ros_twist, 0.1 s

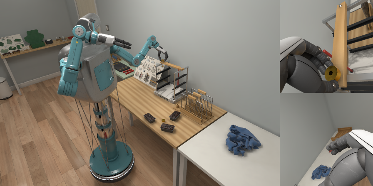R 419 -195 1549, 35 80 -49, 92 -39 1, 96, tips 15 -12 123, 21 106 124, 4 106 125. L 377 613 1128, 1 0 -100, -99 -13 -1, 23, tips 15 -29 124, 24 -69 125, 6 -65 124. Base. Camera 952 -1103 1871, -38 76 -52, 91 40 -8

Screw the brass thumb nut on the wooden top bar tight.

right_twist: {linear: {x: 0.000, y: 0.000, z: 0.000}, angular: {x: 0.00, y: 0.00, z: 0.00}}
right_gripper: {position: 0.096}
right_thumb: {thumb_x: 0.000, thumb_y: 0.000, thumb_z: 0.000}
right_index: {index_x: 0.000, index_y: 0.000, index_z: 0.000}
right_middle: {middle_x: 0.000, middle_y: 0.000, middle_z: 0.000}
left_twist: {linear: {x: -0.002, y: -0.009, z: -0.002}, angular: {x: -0.01, y: -0.01, z: 2.09}}
left_gripper: {position: 0.025}
left_thumb: {thumb_x: 0.007, thumb_y: 0.011, thumb_z: 0.001}
left_index: {index_x: 0.000, index_y: 0.000, index_z: 0.000}
left_middle: {middle_x: 0.000, middle_y: 0.000, middle_z: 0.000}
cmd_vel: {linear: {x: 0.000, y: 0.000}, angular: {z: 0.00}}
